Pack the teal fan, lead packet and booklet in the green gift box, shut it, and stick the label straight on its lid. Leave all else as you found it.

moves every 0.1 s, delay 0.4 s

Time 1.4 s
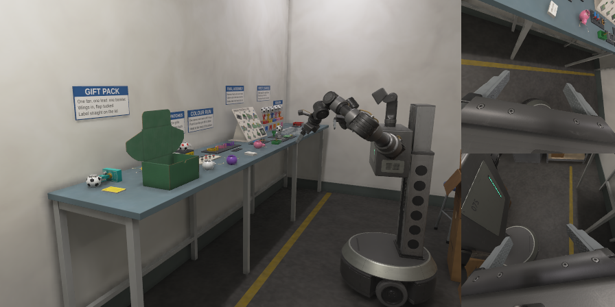C511 R689574818479565427402487517110e725570914 L601573727471575559560467572110e652546639

hold
R500498500 L500498500
R500494500e500494500 L500494500e500494500
R500489500e500489500 L500489500e500488500
R501484500e501483500 L501483500e500483500
R501479500e500480500 L501479500e500480500
R500474500e498476499 L500474500e500476501
R500473500e498475499 L500473500e500475501
R500475500e500476500 L500475500e500476501
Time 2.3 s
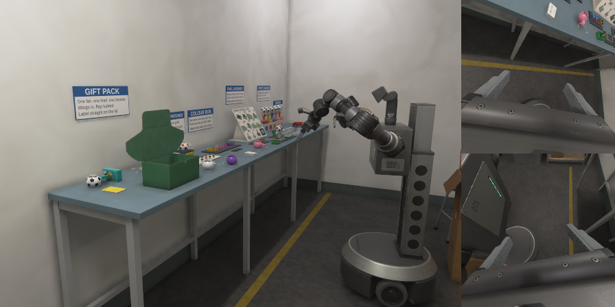C511 R689571818479565427402487517110e725567914 L601570727471575559560467572110e652543639

R500477500e500477500 L500478500e500478500
R500479500e500478500 L500479500e500479500
R500479500e500479500 L500479500e500479500
R500479500e500479500 L500478500e500479500
R500479500e500479500 L500480500e500479500
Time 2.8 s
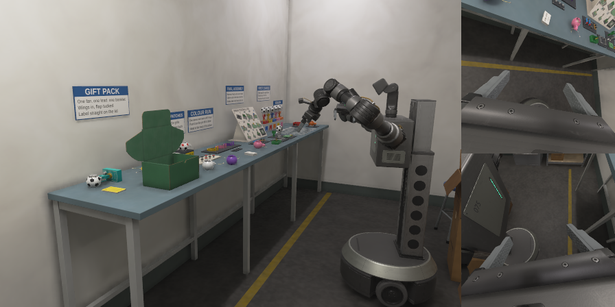C511 R689557818479565427402487517110e725555913 L601557727471575559560467572110e652531639

R500480500e500479500 L500480500e500480500
R500479500e500479500 L500479500e500479500
R500479500e500479500 L500479500e500479500
R501479500e500479500 L501479500e500479500
R501479500e500479500 L500479500e500479500
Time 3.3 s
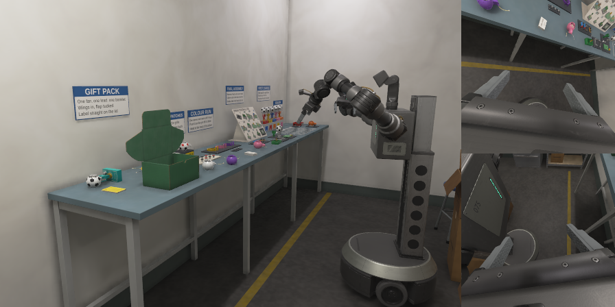C511 R689546818479565427402487517110e725543913 L601545727471575559560467572110e652520639

R500479500e500479500 L500479500e500479500
R500479500e500479500 L500479500e500479500
R500479500e501479500 L500479500e500479500
R500481500e501480500 L500481500e500480499
R500484500e502482501 L500484500e500482498
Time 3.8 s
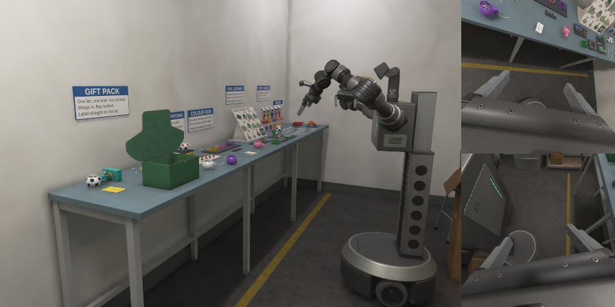C511 R689534818479565427402487517110e725532913 L601534727471575559560467572110e652508639

R500489500e502487501 L500489500e500487498
hold
R500499500
L500499500
hold
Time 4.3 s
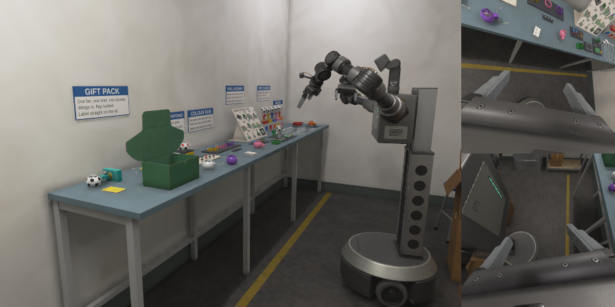C511 R689525818479565427402487517110e725521914 L601524727471575559560467572110e652497639

hold
hold
R500497500e500497500 L500497500e500497500
R500493500e500492500 L500493500e500493500
R500487500e500487500 L500488500e500488500
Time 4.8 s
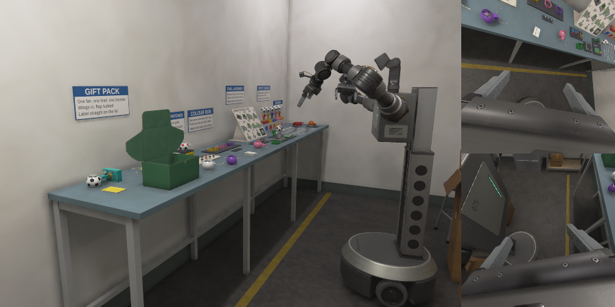C511 R689524818479565427402487517110e725520914 L601523727471575559560467572110e652496639

R501482500e499483500 L501483500e500483500
R501478500e499479500 L501477500e500478500
R500474500e499475499 L500473500e500475501
R500473500e499474499 L500472500e500475502
R500476500e499477499 L500476500e500478501
R500480500e500480500 L500481500e500480500
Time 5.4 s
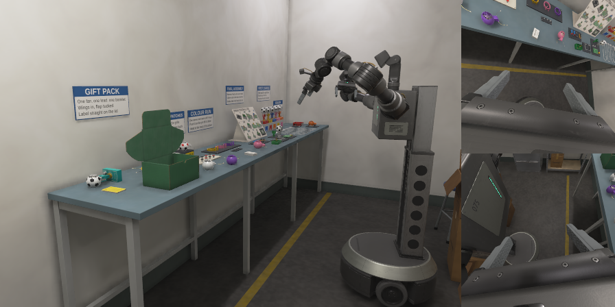C511 R689519818479565427402487517110e725515914 L601518727471575559560467572110e652491639

R500480499e500480500 L500481500e500480499
R500479500e500479500 L500479499e500479500
R500479500e500479500 L500479499e500480500
R500479500e500479500 L500479500e500480500
R500480500e500480500 L500480500e500480500
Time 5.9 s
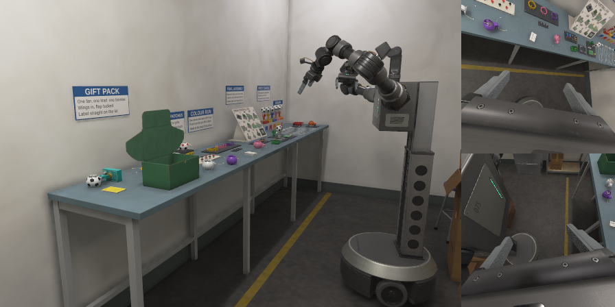C511 R689506818479565427402487517110e725502913 L601505727471575559560467572110e652479639

R500480500e500480500 L500479500e500479500
R500480500e500480500 L500479500e500479500
R501479500e500479500 L501479500e500479500
R501478500e500479500 L501479500e500479500
R500480500e501480500 L500480500e500480500
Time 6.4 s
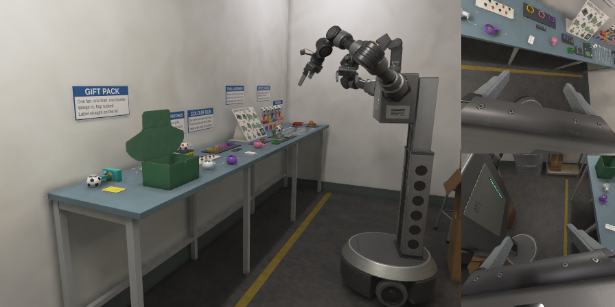C511 R689495818479565427402487517110e725491913 L601494727471575559560467572110e652468639

R500481500e500481500 L500481500e500481500
R500481500e500481500 L500481500e500481500
R500481500e500480500 L500481500e500481500
R500482500e501481501 L500482500e500481499
R500486500e502484501 L500486500e500483498
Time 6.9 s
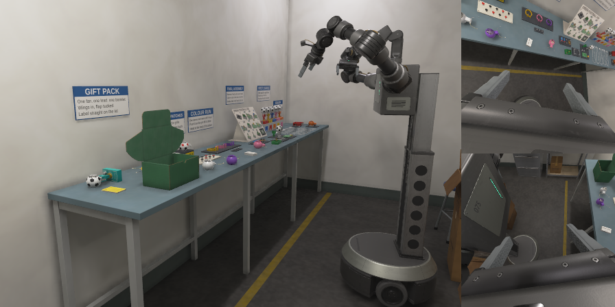C511 R689484818479565427402487517110e725480913 L601483727471575559560467572110e652456639

R500492500e502490501 L500492500e500490498
hold
R500500500 L500500500
hold
hold
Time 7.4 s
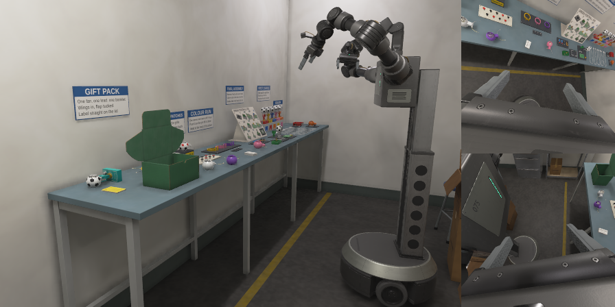C511 R689474818479565427402487517110e725470914 L601474727471575559560467572110e652446639

hold
R487515508500508498500 L498518489498494502500
R473531516500516496500 L495538479496488503500
R468538519500519495500 L494548474495486504500
R468537518500519496500 L493547474495486504500
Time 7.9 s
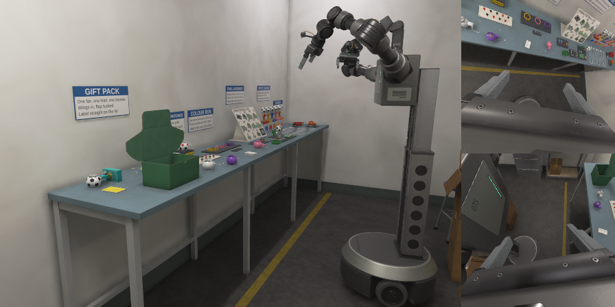C511 R689474818479565427402487517110e725470914 L601473727471575559560467572110e652446639

R469536516500520497500 L494546473495486504500
R471535515500520497500 L495546474495486504500e505516490
R473535515500520497500 L495546474495486504500
R474534513500520497500e497508500 L495545474495486504500
R474533512499521497500e497505499 L495546473495485504500
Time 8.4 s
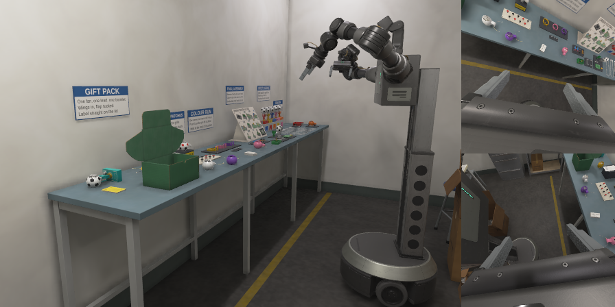C511 R677488825466567434409493541110e728477915 L598492717457577547547475585110e654455632

R474532511499521498500e492506498 L495546473495485504500
R475532510499520499500e489507497 L495546473494486503500
R476531510500520499500e486503495 L495546473494486503500
R476532511499520499500e482506494 L495547473495486504500e495511502
R476530510499520499500e479506492 L495544474495486505500e491515505
